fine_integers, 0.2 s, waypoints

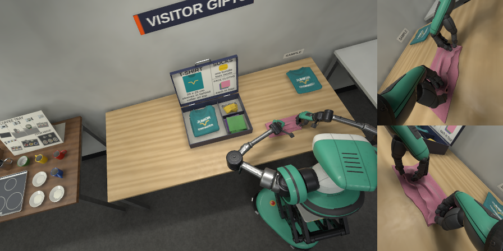R 484 -116 820, -6 11 -99, 87 49 0, 4, tips 15 37 124, 21 56 126, 4 56 126, -12 57 122, -28 59 109. L 473 44 823, -3 2 -100, -69 72 3, 21, tips 15 -28 125, 21 -65 126, 4 -65 125, -13 -64 122, -28 -65 109. Base. Camera -97 583 2270, 48 4 -87, -21 -96 -16
48373,-11571,82042,-15359,-26115,-1028,386,1499,3723,12433,2100,5584,12572,415,5635,12560,-1239,5662,12176,-2784,5898,10893,47270,4352,82319,11581,-29022,-485,2139,1533,-2841,12452,2112,-6463,12554,375,-6497,12532,-1255,-6422,12210,-2793,-6485,10891,0,0,0

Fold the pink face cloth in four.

48361,-11593,81596,-15343,-26054,-967,799,1580,3635,12432,2100,5571,12571,387,6291,12876,-1339,5662,12176,-2779,5905,10892,47513,4129,82282,11583,-29012,-497,570,1633,-4541,11952,2012,-5563,12254,375,-6097,12332,-1254,-5922,12110,-2793,-6185,10891,1,2,0
